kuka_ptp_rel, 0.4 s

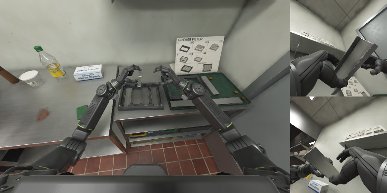R joints 26 37 -29 105 139 -28 -61, 521 -59 252, 21 93 -31, 45 19 87, 50, tips 13 9 105, 20 72 105, 5 72 105, -8 34 55, -18 33 49. L joints 23 21 -21 97 131 -33 -67, 552 35 244, 29 -93 -21, -38 8 -92, 45, tips 12 -10 105, 19 -67 105, 5 -67 105, -8 -34 48, -18 -34 43. Torso joints 787. Base. Head 0 50. Camera 130 0 573, 64 0 -77, 0 -100 0

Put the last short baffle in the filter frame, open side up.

R: PTP_REL {A1 15.42, A2 8.84, A3 -11.96, A4 -7.58, A5 -9.37, A6 -17.30, A7 12.76}
R: GRIP(52.4)
R: SET_thumb({thumb_x 0.5, thumb_y 2.1, thumb_z 0.1})
R: SET_middle({middle_x 0.0, middle_y -1.1, middle_z 0.5})
R: SET_ring({ring_x 0.0, ring_y -0.2, ring_z -0.1})
R: SET_little({little_x -0.9, little_y 0.1, little_z 0.4})
L: PTP_REL {A1 11.49, A2 5.65, A3 -8.71, A4 -9.00, A5 -6.92, A6 -11.12, A7 -2.83}
L: GRIP(30.1)
